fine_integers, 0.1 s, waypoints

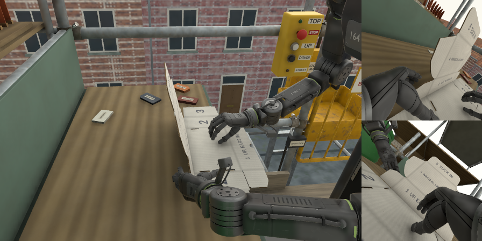R 413 -137 51, 66 9 -74, 74 12 67, 27, tips 10 13 106, 18 52 105, 3 53 105, -11 54 102, -23 55 92. L 503 41 85, -39 -82 -42, -92 33 21, 81, tips 13 10 103, 18 -89 104, 3 -89 105, -11 -90 102, -23 -87 86. Base. Camera 605 507 559, -10 -83 -56, -99 11 1
41270,-13671,5116,16674,19436,7360,2717,983,1301,10581,1763,5245,10543,328,5311,10502,-1091,5355,10202,-2309,5503,9169,50335,4090,8521,12828,-15929,5681,8060,1284,1017,10325,1782,-8948,10405,334,-8949,10540,-1053,-9034,10223,-2344,-8675,8639,0,0,0

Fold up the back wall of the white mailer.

42125,-14643,5512,16574,21111,6406,3890,742,247,10480,1739,5233,10594,333,5232,10562,-1093,5350,10205,-2301,5490,9167,50569,5981,8699,13720,-15308,6336,8060,1288,1018,10325,1773,-8970,10441,340,-8922,10527,-1048,-9031,10226,-2369,-8755,8519,50,-13,2
